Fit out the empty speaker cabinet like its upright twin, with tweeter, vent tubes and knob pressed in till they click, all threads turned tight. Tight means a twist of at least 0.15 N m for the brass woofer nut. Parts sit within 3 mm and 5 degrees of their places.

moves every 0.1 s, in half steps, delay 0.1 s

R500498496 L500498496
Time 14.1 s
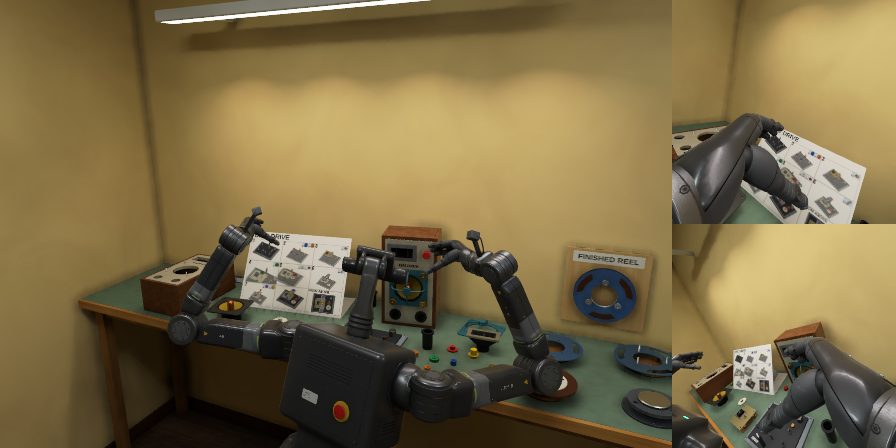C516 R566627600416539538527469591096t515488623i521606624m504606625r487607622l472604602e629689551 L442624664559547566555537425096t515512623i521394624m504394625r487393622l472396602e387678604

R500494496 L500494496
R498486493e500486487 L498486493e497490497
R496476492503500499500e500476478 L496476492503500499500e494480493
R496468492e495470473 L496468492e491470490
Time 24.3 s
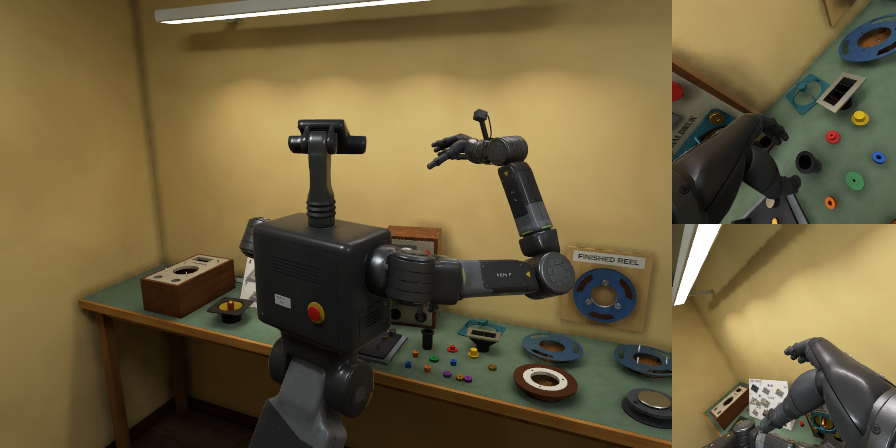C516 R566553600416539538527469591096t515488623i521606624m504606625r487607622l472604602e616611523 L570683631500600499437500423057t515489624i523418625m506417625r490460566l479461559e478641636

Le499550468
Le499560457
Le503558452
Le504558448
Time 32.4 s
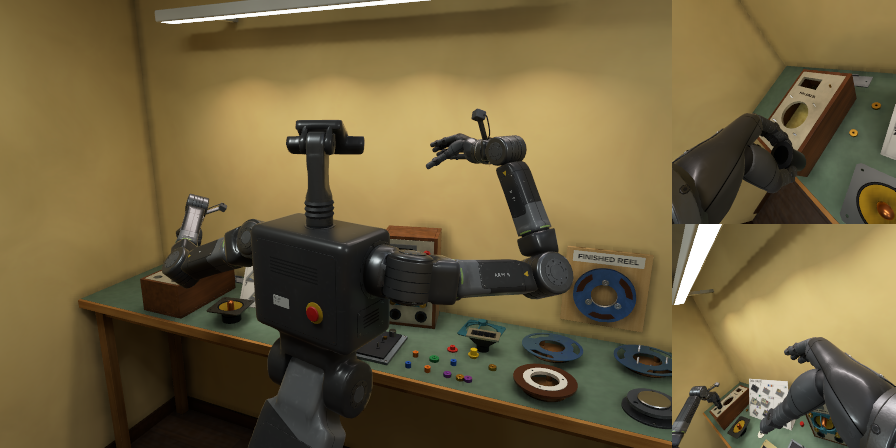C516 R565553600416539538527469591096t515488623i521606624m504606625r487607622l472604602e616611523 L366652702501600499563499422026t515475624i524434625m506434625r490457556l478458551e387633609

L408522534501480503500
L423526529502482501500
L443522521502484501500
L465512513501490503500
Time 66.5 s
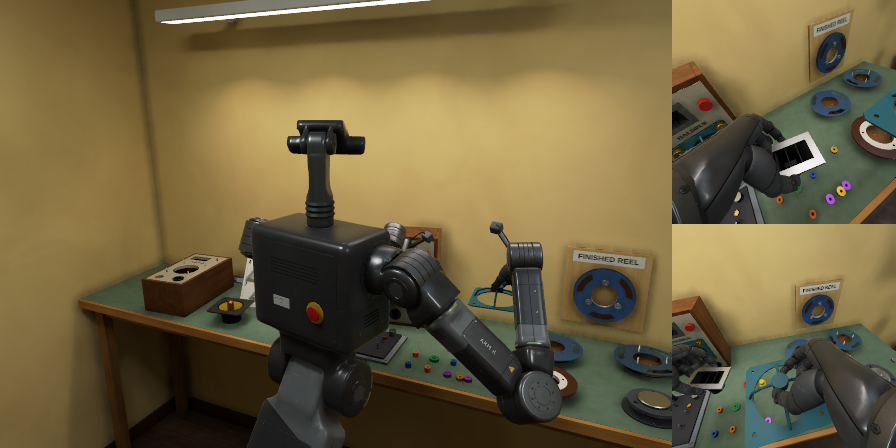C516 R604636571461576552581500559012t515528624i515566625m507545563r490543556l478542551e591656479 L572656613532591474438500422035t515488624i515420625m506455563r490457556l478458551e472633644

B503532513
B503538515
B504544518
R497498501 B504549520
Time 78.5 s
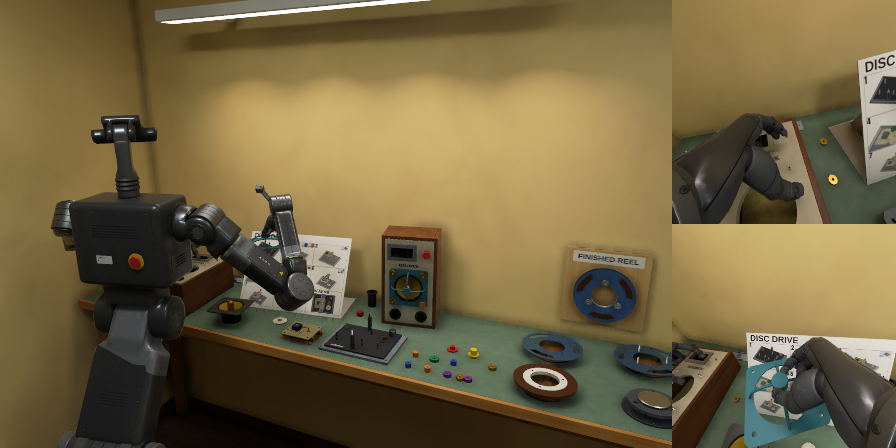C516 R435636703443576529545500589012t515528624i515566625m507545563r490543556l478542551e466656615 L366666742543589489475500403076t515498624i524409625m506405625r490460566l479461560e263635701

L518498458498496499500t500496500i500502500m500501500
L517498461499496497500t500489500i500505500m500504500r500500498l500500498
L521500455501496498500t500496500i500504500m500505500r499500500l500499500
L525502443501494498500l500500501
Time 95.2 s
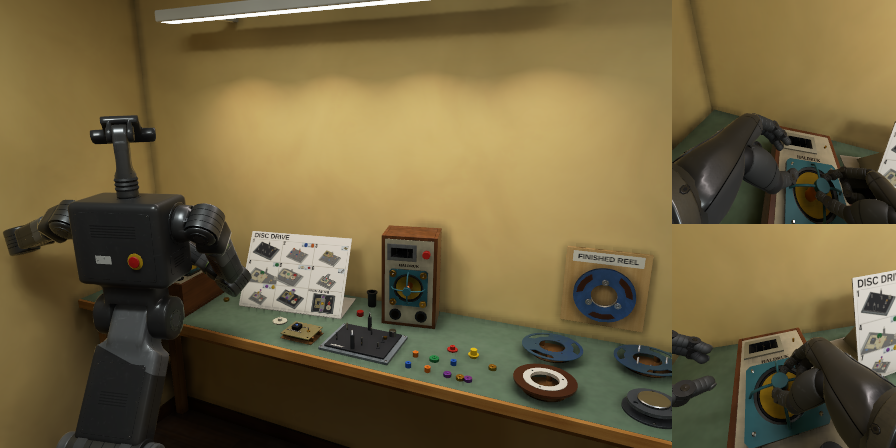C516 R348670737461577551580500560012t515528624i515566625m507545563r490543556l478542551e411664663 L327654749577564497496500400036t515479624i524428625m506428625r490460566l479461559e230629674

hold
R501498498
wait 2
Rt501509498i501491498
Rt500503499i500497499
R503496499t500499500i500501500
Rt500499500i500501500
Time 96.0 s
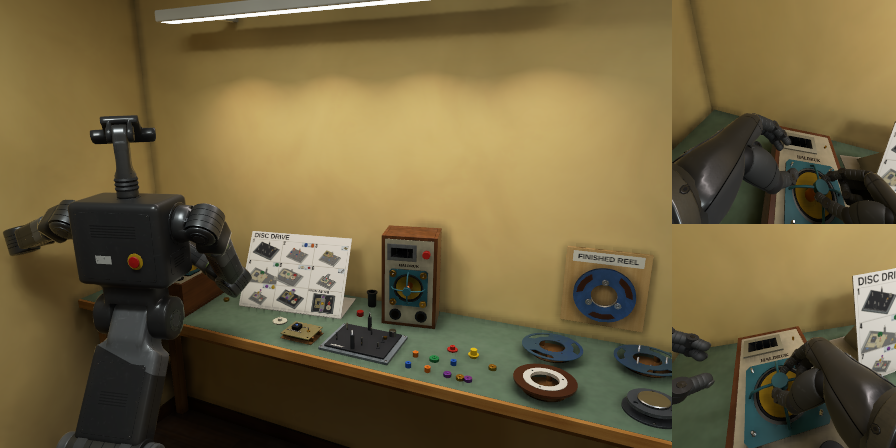C516 R348670737461577551580500561014t514527624i515567625m507545563r490543556l478542551e411664663 L327654749577564497496500400036t515479624i524428625m506428625r490460566l479461559e230629674

Rt500498500i500502500
Rt500498500i500502500
Rt500494500i500505500m500500501r500499501l500500501
Rt500493500i500505500m500499505r500498504l501498503
Rm500499506l501498505
Rt501497500m500500506r500499507l500499503
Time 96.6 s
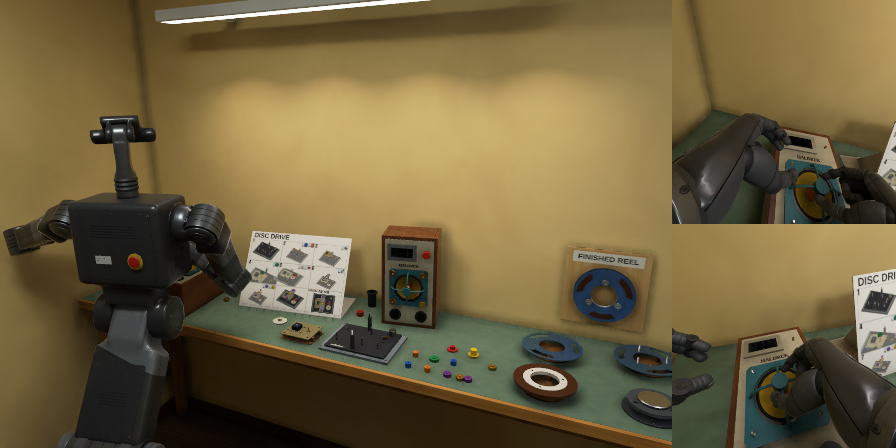C516 R348670737461577551580500561022t514522624i515572625m507544564r490542557l478541552e411664663 L327654749577564497496500400036t515479624i524428625m506428625r490460566l479461559e230629674

Rm500500506r500499505l500500502
Rm500500505r500500504l500500502
Rm500500504r500500502
Rr500500502l500500502
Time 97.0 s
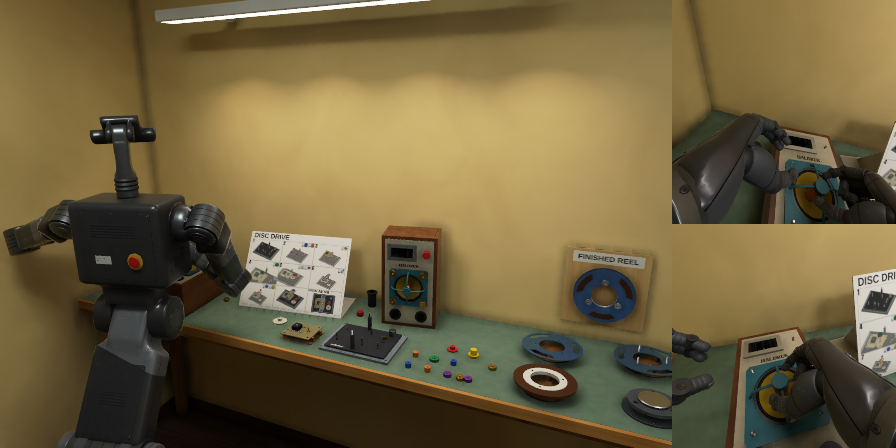C516 R348670737461577551580500561025t515519624i515574625m507544572r490540564l478540556e411664663 L327654749577564497496500400036t515479624i524428625m506428625r490460566l479461559e230629674

R501494498l500500502
R502474494
R505454493e497484518
R507448492
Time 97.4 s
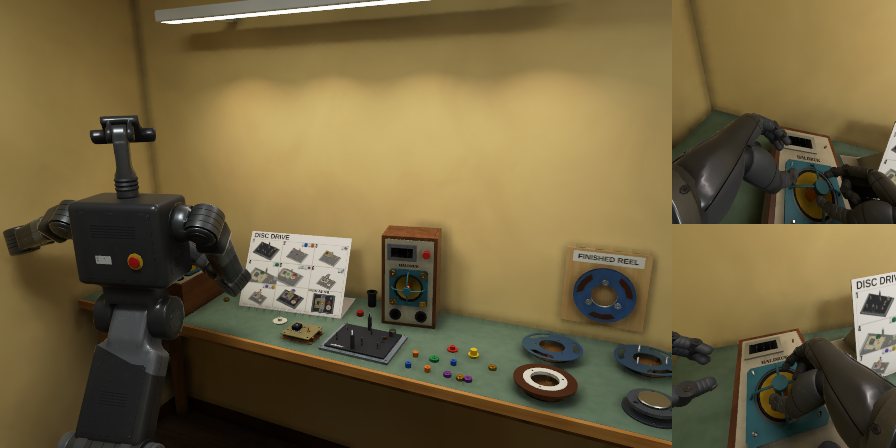C516 R348667736461577551580500561025t515519624i515574625m507544574r490540566l478540558e411664664 L327654749577564497496500400036t515479624i524428625m506428625r490460566l479461559e230629674

R508454490l501499501
R507470492
R504486495
hold
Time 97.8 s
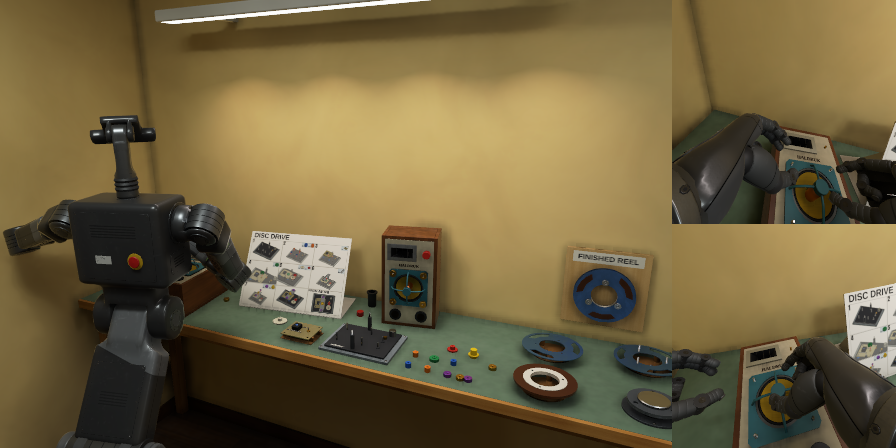C516 R349659735461577551580500561025t515519624i515574625m507544574r490540566l479539559e411661667 L327654749577564497496500400036t515479624i524428625m506428625r490460566l479461559e230629674

R501498498
hold
hold
R501500498
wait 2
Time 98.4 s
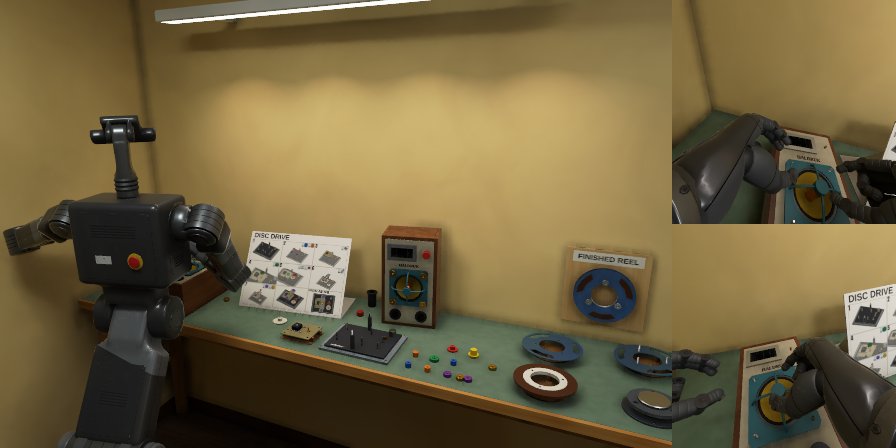C516 R349659735461577551580500561025t515519624i515574625m507544574r490540566l479539559e411661667 L327654749577564497496500400036t515479624i524428625m506428625r490460566l479461559e230629674

hold
R527494491500502500500 L523496513502504505500
R556488482500506500500 L546494530502506511500t500499500
R586484475498508499500e557504485 L576494541504510518500
R600482471498508499500e566500482 L591496542505512521500i500501500
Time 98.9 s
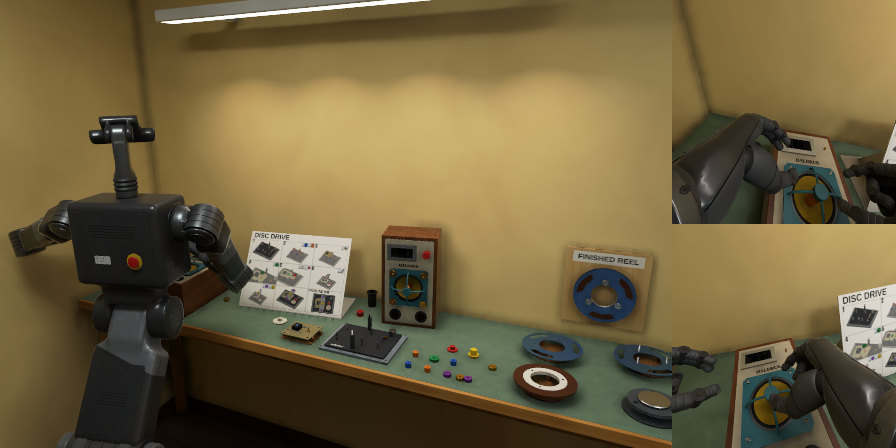C516 R354658733462577552581500559025t515519624i515574625m507544574r490540566l479539559e414662665 L331653752574567496494500400036t515479624i524428625m506428625r490460566l479461559e235632679

R605480471498508499500e570500477 L602496536504516523500
R604482468496510499500e568500472 L605500527505516526500t500499500
R604484466496510499500e568500468 L606506518507518528500m500501500
R606486467496510499500e570498460 L605510509507518528500
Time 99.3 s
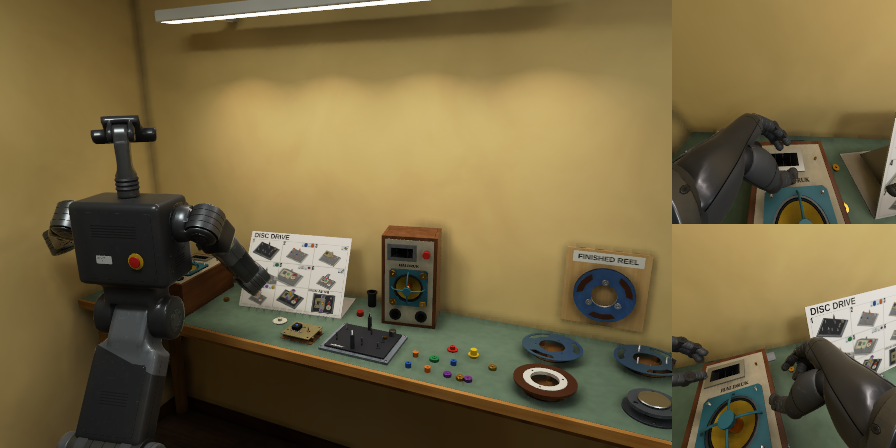C516 R376655728466578552584501554025t515519624i515574625m507544574r490540566l479539559e429662661 L351654761561579490483501402035t515478624i524429625m506428625r490460566l479461559e255635696

R606488467496510499500e573496454 L604514502508518529500
R606490467498510499500e575492449 L603516498510520529500
R609492466498510499500e576490441 L599522492512520530500
R608494468496510499500e571486437 L592522487513518528500
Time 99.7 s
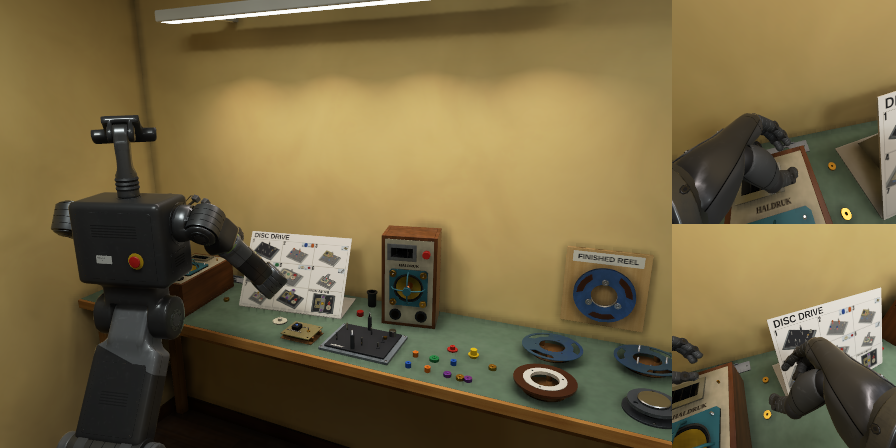C516 R399652721470579553588501548025t515519624i515574625m507544574r490540566l479539559e445661651 L373658762541590487468501405033t515477624i524429625m506429625r490460566l479461559e277632708

R606494467497510497500e569480430 L587522483513518528500
R604496466497510497500e567478425 L582524481513518528500
R604496468498510499500e564472419 L574522479515516529500i500501500m500501500
R604496468498510499500i500501500e562466414 L566522478515514529500
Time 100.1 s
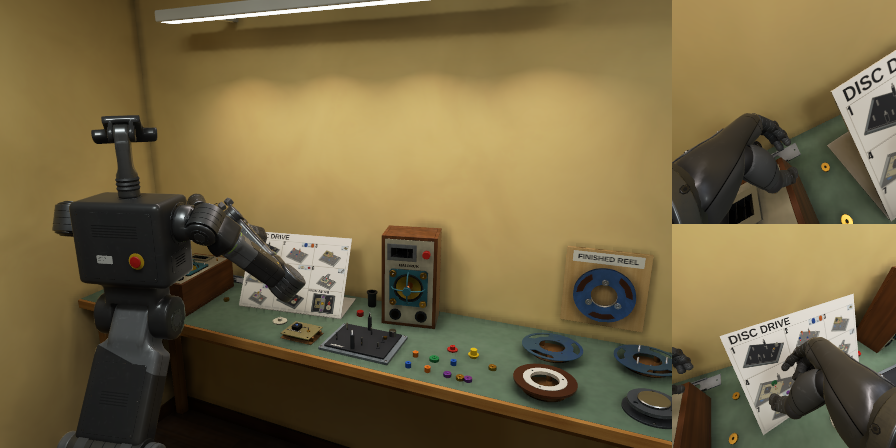C516 R425652714475581553591501541025t515519624i515574625m507544574r490540566l479539559e463656631 L393664759516598492454501411033t515477624i524429625m506429625r490460566l479461559e303627712

R604498468498508499500 L555530480513512522500
R604502468497508497500 L536544484509510516500
R601506469497510497500 L516558491
R604510468497512497500 L503568497
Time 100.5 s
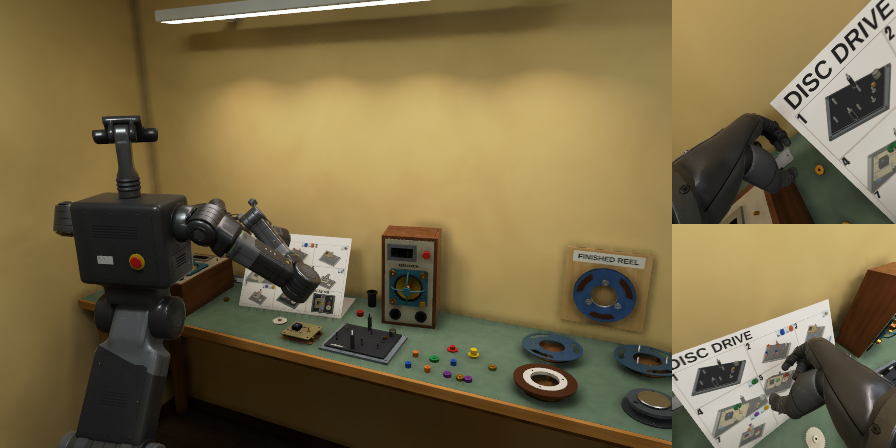C516 R445652708478582553593502536026t515519624i515575625m507544574r490540566l479539559e472649617 L402671756501600499447500415033t515477624i523430625m506430625r490460566l479461559e313627710

R602514468498510499500 L496572499
R601520469498510499500e514458418 L498568499503500499500e507526488
R601528469496510499500 L498558499
R601534469497510497500 L498548499
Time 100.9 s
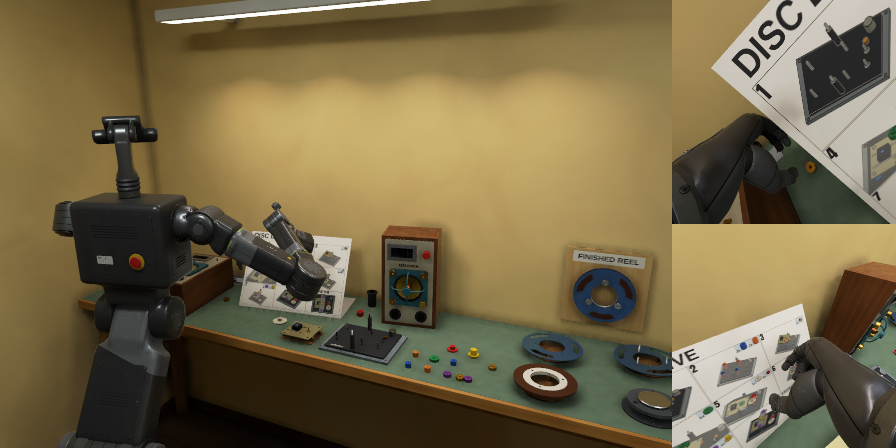C516 R470657701483583553596502528026t515519624i515575625m507544574r490540566l479539559e477639595 L403688756500600500446500416033t515477624i523430625m506430625r490460566l479461559e316634707

R597542470497510497500 L496528499
R591550472497510497500
R587556473499512497500e483512472
R582564475499512497500 L498496499
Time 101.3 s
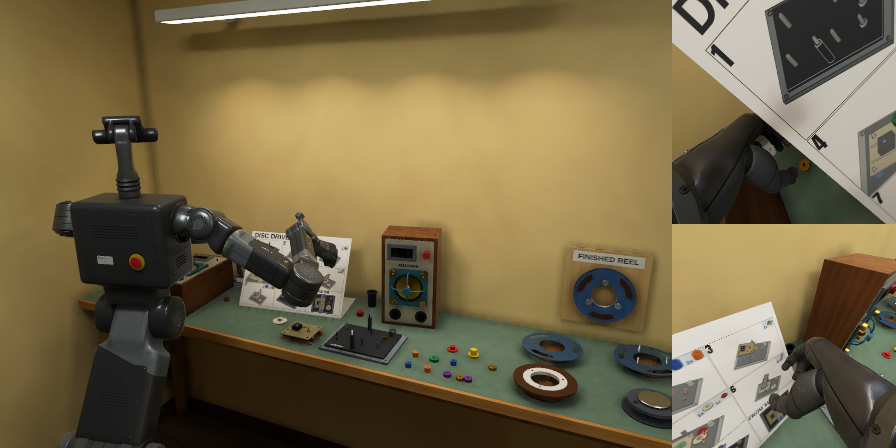C516 R491667696488585552598501521026t515519624i515575625m507544574r490540566l479539559e473641587 L403693756500600500447500416033t515477624i523430625m506430625r490460566l479461559e316636706

R580570474496510499500
R577572476496510499500
R572568478497510497500
R565562480499510497500e493512506
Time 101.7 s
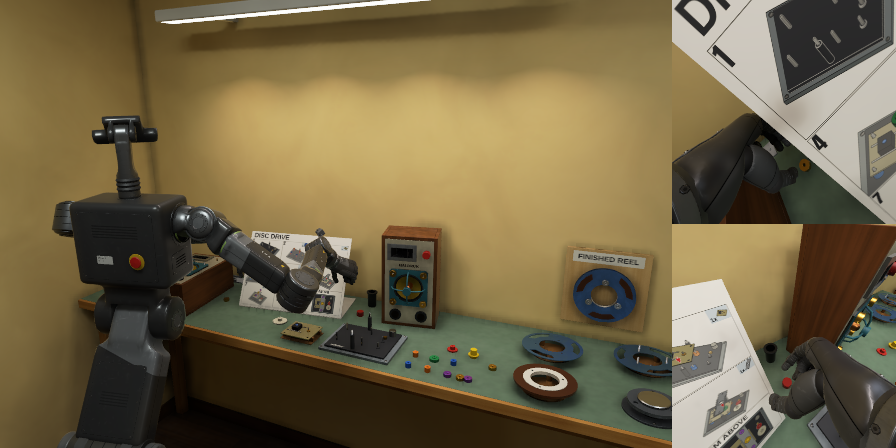C516 R507680691492586551599501515026t515519624i515575625m507544574r490540566l479539559e471643585 L403693756500600500447500415033t515477624i523430625m506430625r490460566l479461559e316636706

R551550483498508499500
R537536488
R517518494
R505504498501502498500
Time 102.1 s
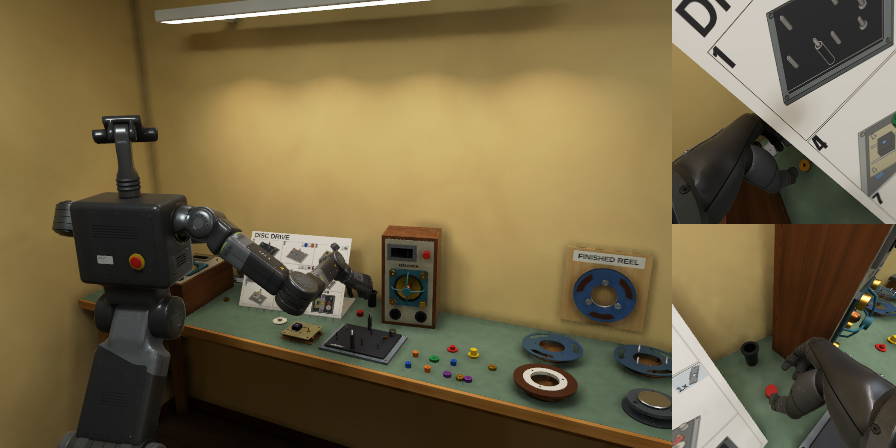C516 R519692688494586550599501510026t515519624i515575625m507544574r490540566l479539559e470645586 L403693756500600500447500415033t515477624i523430625m506430625r490460566l479461559e316636706

R498496499
hold
hold
hold
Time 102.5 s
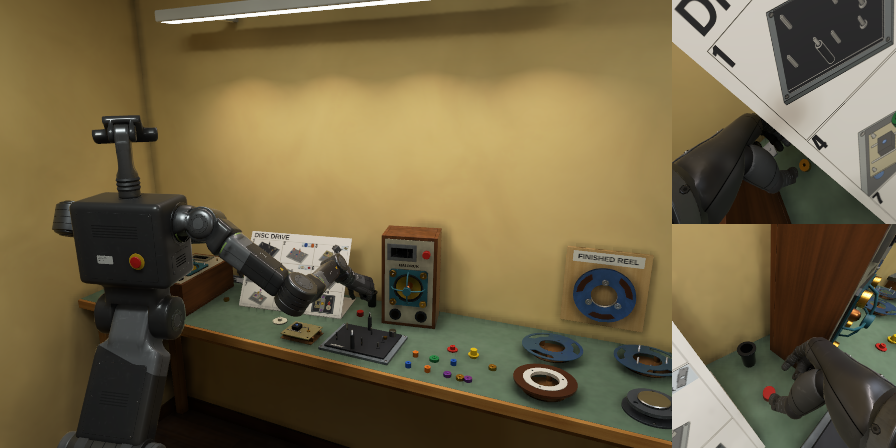C516 R520692687495586550600500509026t515519624i515575625m507544574r490540566l479539559e470646586 L403693756500600500447500415033t515477624i523430625m506430625r490460566l479461559e316636706

R496496500 L496498499
R496494500 L496498500
hold
hold
hold
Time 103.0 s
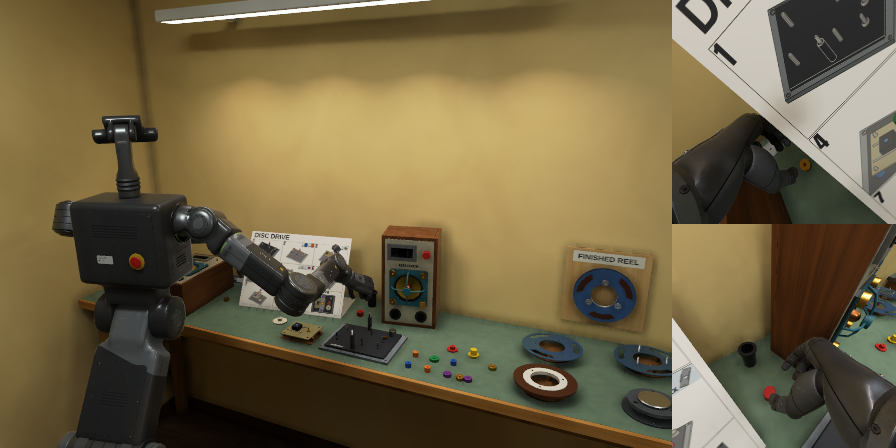C516 R519692688495586550600500509026t515519624i515575625m507544574r490540566l479539559e470646587 L403693756500600500447500415033t515477624i523430625m506430625r490460566l479461559e316636706

L496520499
L494542498
L494554498
L496550499
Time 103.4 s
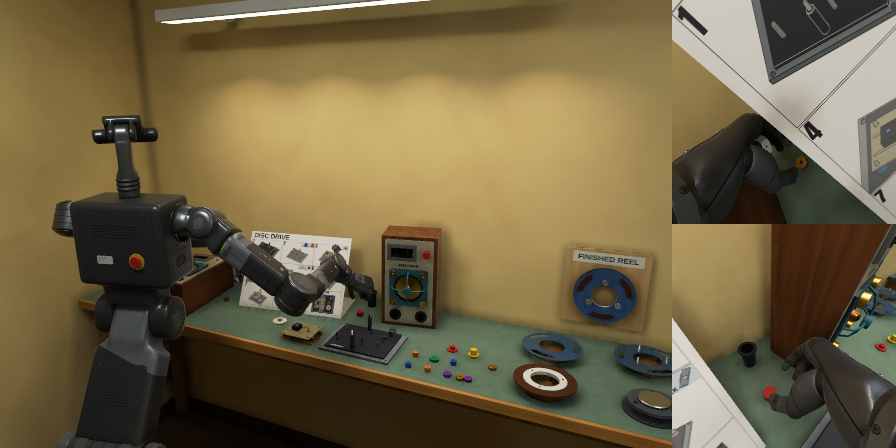C516 R520692688495586550600500509026t515519624i515575625m507544574r490540566l479539559e470646587 L402699756500600500447500415033t515477624i523430625m506430625r490460566l479461559e316638705

L498544499500500500500
L498538499e515504493
L498526499e513494500
L498518499e511494500
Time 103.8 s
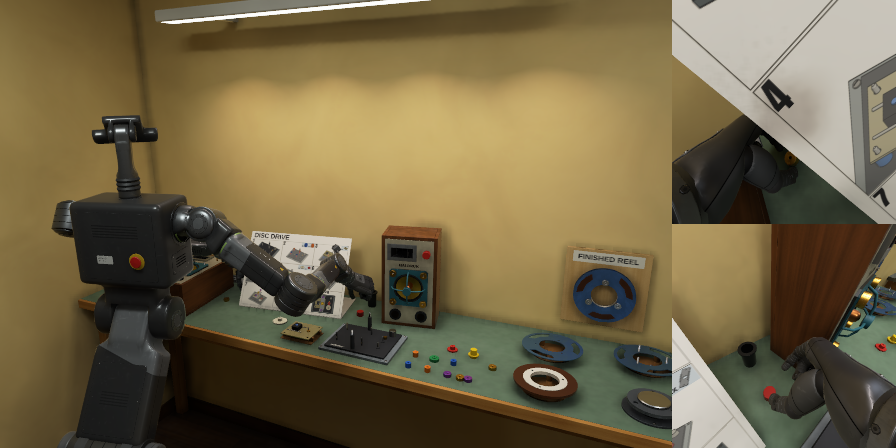C516 R520692688495586550600500509026t515519624i515575625m507544574r490540566l479539559e470646587 L402708756500600500447500416033t515477624i523430625m506430625r490460566l479461559e319641702

hold
L496502499
hold
Lt500495500i500506500m500505500
Lt500489500i500511500m500511500
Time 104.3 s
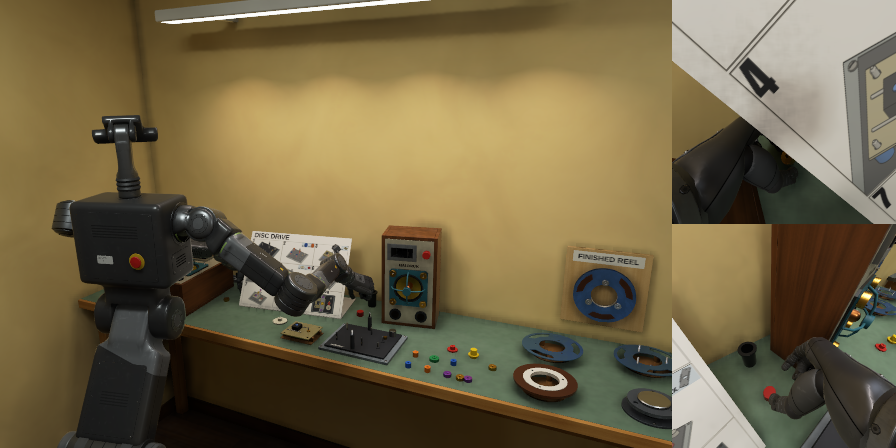C516 R520692688495586550600500509026t515519624i515575625m507544574r490540566l479539559e470646587 L402710756500600500447500415032t515477624i523430625m506430625r490460566l479461559e320640703

Lt500496499i500502499m500502499
Lt501490498i500504499m500504499r500500498l500500498
Lt501485496i499506498m500506498r500500497l501500497
hold
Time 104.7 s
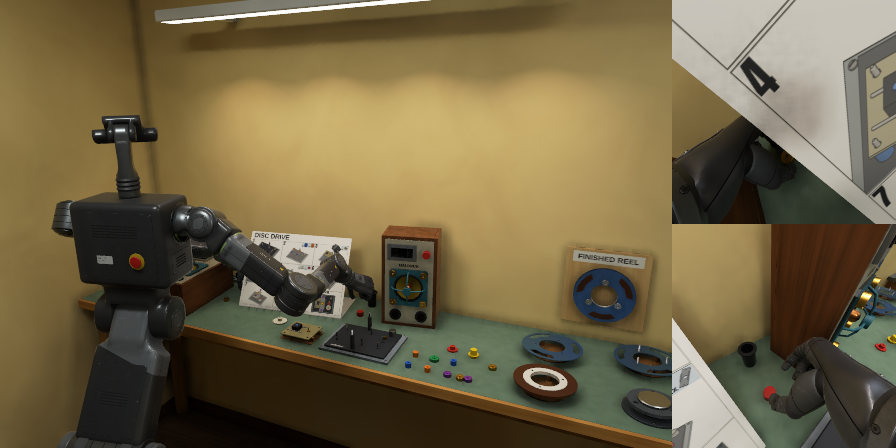C516 R520692688495586550600500509026t515519624i515575625m507544574r490540566l479539559e470646587 L402710756500600500447500415019t515470624i524436625m506436625r490460565l478461559e320640703

Li499507498m500506498r500500497l501499497
Lr500500497
Ll500500498
Lr500500497l500500498
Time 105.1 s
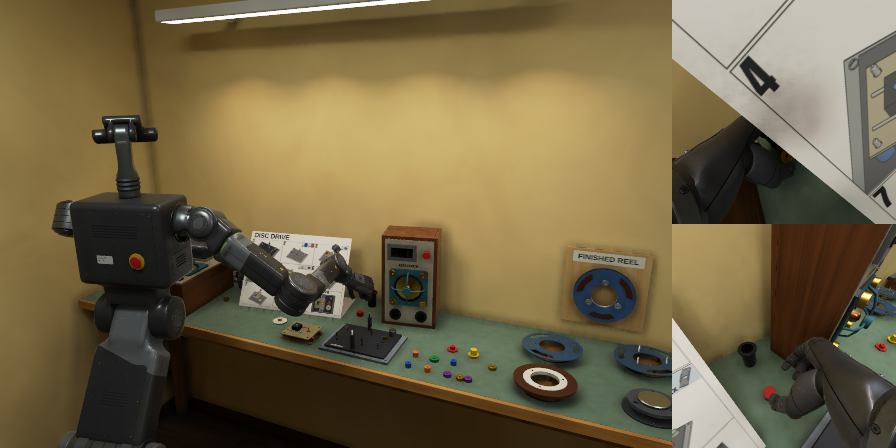C516 R520692688495586550600500509026t515519624i515575625m507544574r490540566l479539559e470646587 L402710756500600500447500415015t515468624i524437625m506438625r490460561l479460555e320640703

hold
Lr500499497l500499498
hold
L498488499
L498468499r499499499l500499498
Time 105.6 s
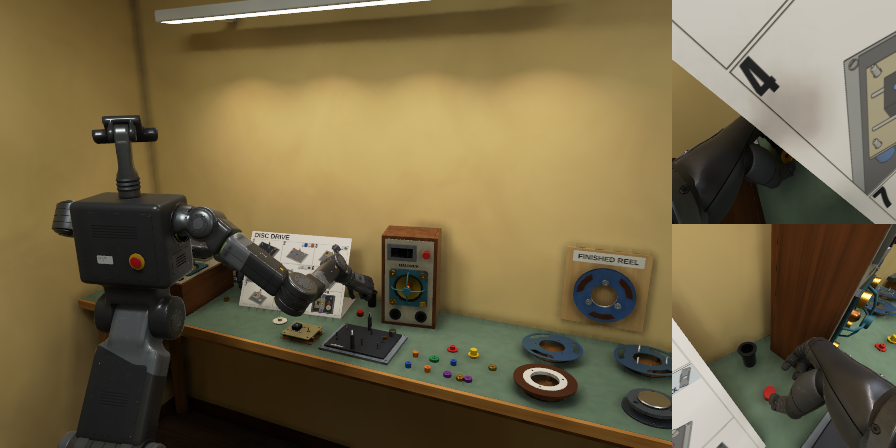C516 R520692688495586550600500509026t515519624i515575625m507544574r490540566l479539559e470646587 L402710756500600500447500415015t515468624i524437625m506438625r491459557l479459552e320640703

L498448499
L498434499
L498426499r500499499
L498420499e490462522
